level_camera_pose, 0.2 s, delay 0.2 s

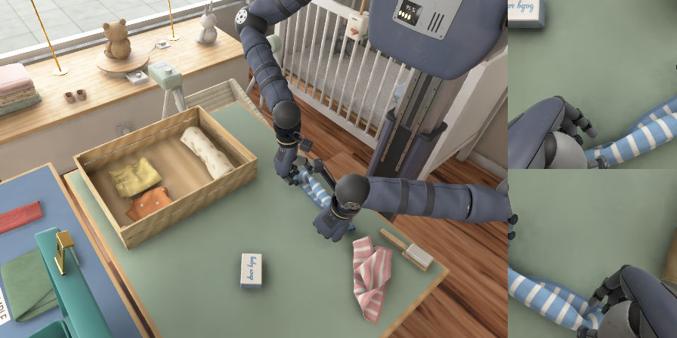R 172 756 695, 68 71 16, -63 69 -36, 15, tips 15 26 124, 15 68 125, 7 43 74, -10 41 66, -21 39 60. L 239 758 548, 48 70 53, 64 -69 33, 14, tips 15 -26 124, 15 -68 125, 6 -43 74, -10 -40 66, -21 -39 59. Base. Camera 1604, 2 72 69, 100 -3 0
R543689424568571516437569464015t500500500i500500500m500500500r500500500l500500500 L560689387548570553564431533014t500500500i500500500m500500500r500500500l500500500 B500500500

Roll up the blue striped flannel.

R542681422555583510426553459015m499500499l499500500 L559682384538580547573444538014
